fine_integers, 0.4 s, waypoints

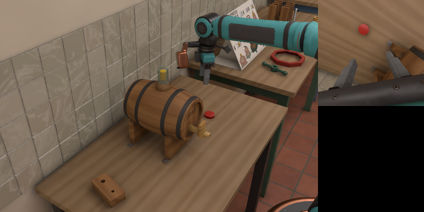R 674 -45 218, 0 1 -100, -70 72 1, 64. Camera 56 1030 898, 52 -65 -56, -78 -62 -1
67361,-4483,21757,-11826,29013,140,6431

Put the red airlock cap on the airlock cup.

65588,-9201,4603,-11198,29326,99,6431
